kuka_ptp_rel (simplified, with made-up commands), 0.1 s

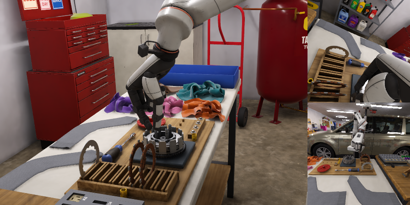R joints -30 11 103 -36 55 32, 573 260 166, -20 -1 -98, 98 -8 -20, 0, tips 21 52 177, 23 81 178, 9 62 106, -14 57 94, -30 56 85. Torso joints 453. Base. Camera 10 933 506, 61 -74 -30, -78 -63 -4

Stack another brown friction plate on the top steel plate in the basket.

PTP_REL {A1 -3.95, A2 -1.04, A3 2.98, A4 -7.91, A5 -3.14, A6 5.51}
